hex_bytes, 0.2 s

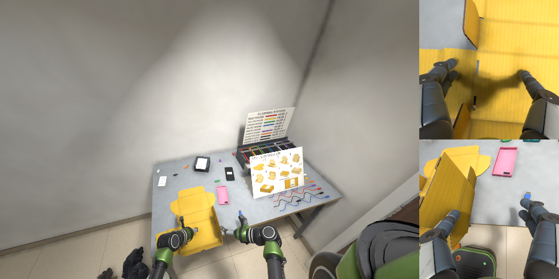R 124 869 385, -34 67 66, 91 7 40, 106, tips 0 -62 146, 12 61 146, -12 61 147. L -143 935 370, -16 87 46, 97 5 25, 111, tips 0 65 145, 12 -63 146, -12 -63 146. Base. Head -13 37. Camera 1776, 0 60 80, 100 0 0

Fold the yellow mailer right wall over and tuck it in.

8DC82E7197696CA84753880087680280078C8008007928008008008008008008003D78007F780F800800800800800800800800800800800
